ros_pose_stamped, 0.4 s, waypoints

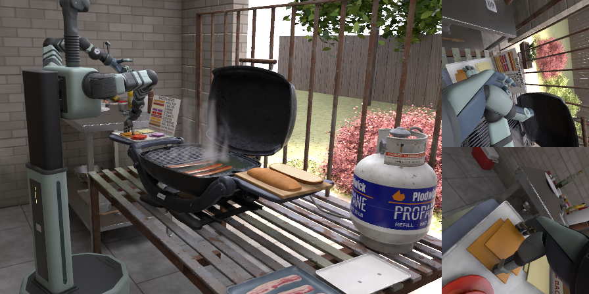R 471 163 277, -1 -3 -100, 17 98 -3, 81, tips 12 -11 103, 18 89 104, 3 91 105, -10 89 102. L 466 117 658, 68 -73 1, -48 -43 77, 39, tips 12 -4 104, 13 -74 105, 6 -37 62, -8 -34 55. Base. Camera -949 -1776 772, 73 64 -24, 66 -75 2
right_pose: {position: {x: 0.4713, y: 0.1630, z: 0.2773}, orientation: {x: -0.088, y: -0.996, z: 0.014, w: 0.002}}
right_gripper: {position: 0.0806}
right_thumb: {thumb_x: 0.0123, thumb_y: -0.0107, thumb_z: 0.1029}
right_index: {index_x: 0.0177, index_y: 0.0888, index_z: 0.1042}
right_middle: {middle_x: 0.0034, middle_y: 0.0912, middle_z: 0.1052}
right_ring: {ring_x: -0.0101, ring_y: 0.0889, ring_z: 0.1018}
left_pose: {position: {x: 0.4662, y: 0.1173, z: 0.6576}, orientation: {x: 0.702, y: 0.018, z: 0.471, w: 0.534}}
left_gripper: {position: 0.0392}
left_thumb: {thumb_x: 0.0124, thumb_y: -0.0037, thumb_z: 0.1045}
left_index: {index_x: 0.0127, index_y: -0.0744, index_z: 0.1051}
left_middle: {middle_x: 0.0055, middle_y: -0.0367, middle_z: 0.0624}
left_ring: {ring_x: -0.0080, ring_y: -0.0338, ring_z: 0.0549}
base: {forward: 0.0000, left: 0.0000, turn_left: 0.000}

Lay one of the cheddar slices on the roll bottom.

right_pose: {position: {x: 0.4726, y: 0.1670, z: 0.2776}, orientation: {x: -0.088, y: -0.996, z: 0.016, w: 0.002}}
right_gripper: {position: 0.0764}
right_thumb: {thumb_x: 0.0123, thumb_y: -0.0027, thumb_z: 0.1049}
right_index: {index_x: 0.0180, index_y: 0.0842, index_z: 0.1051}
right_middle: {middle_x: 0.0033, middle_y: 0.0895, middle_z: 0.1057}
right_ring: {ring_x: -0.0101, ring_y: 0.0818, ring_z: 0.1018}
left_pose: {position: {x: 0.4664, y: 0.1170, z: 0.6576}, orientation: {x: 0.703, y: 0.018, z: 0.471, w: 0.533}}
left_thumb: {thumb_x: 0.0121, thumb_y: -0.0035, thumb_z: 0.1049}
left_index: {index_x: 0.0126, index_y: -0.0749, index_z: 0.1047}
left_middle: {middle_x: 0.0055, middle_y: -0.0367, middle_z: 0.0617}
left_ring: {ring_x: -0.0080, ring_y: -0.0338, ring_z: 0.0550}
base: {forward: 0.0001, left: -0.0001, turn_left: 0.000}
